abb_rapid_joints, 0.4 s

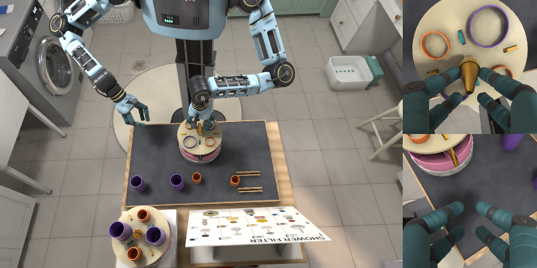R joints 24 61 -49 122 68 -57 68, 403 -138 166, 19 49 -85, 93 -36 0, 14, tips 19 -15 131, 19 15 131, -19 15 131, -19 -15 131. L joints 42 34 -60 115 53 -103 147, 387 105 178, 0 0 -100, -15 -99 0, 20, tips 19 17 131, 19 -18 131, -19 -18 131, -19 18 131. Torso joints 882. Base. Camera 886 197 1034, -47 -8 -88, -15 99 -1
T_ROB_R: MoveAbsJ [24.4,61.2,-49.3,122.0,67.7,-57.0,68.2], vmax, fine, tool0;
T_ROB_R: g_MoveTo 13.7;
T_ROB_R: Set_thumb [18.6,-14.8,130.6];
T_ROB_R: Set_index [18.6,15.1,130.7];
T_ROB_R: Set_middle [-18.6,14.8,130.9];
T_ROB_R: Set_ring [-18.6,-14.5,131.0];
T_ROB_L: MoveAbsJ [41.6,34.1,-60.2,115.1,53.3,-103.4,147.4], vmax, fine, tool0;
T_ROB_L: g_MoveTo 19.5;
T_ROB_L: Set_thumb [18.6,17.4,131.1];
T_ROB_L: Set_index [18.6,-18.3,131.4];
T_ROB_L: Set_middle [-18.6,-17.6,130.6];
T_ROB_L: Set_ring [-18.6,17.7,130.6];
Set_torso [881.5];
Set_base [0.0,0.0,0.0];

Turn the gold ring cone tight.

T_ROB_R: g_MoveTo 13.8;
T_ROB_R: Set_thumb [18.6,-15.0,130.6];
T_ROB_R: Set_index [18.6,14.8,130.7];
T_ROB_R: Set_middle [-18.6,15.4,130.9];
T_ROB_R: Set_ring [-18.6,-15.3,131.0];
T_ROB_L: MoveAbsJ [43.3,35.5,-61.8,115.1,54.9,-102.0,134.6], vmax, fine, tool0;
T_ROB_L: g_MoveTo 2.3;
T_ROB_L: Set_thumb [18.6,7.5,127.3];
T_ROB_L: Set_index [18.6,-2.7,125.7];
T_ROB_L: Set_middle [-18.6,-4.0,126.0];
T_ROB_L: Set_ring [-18.6,4.4,125.6];
Set_base [-0.1,0.0,0.0];
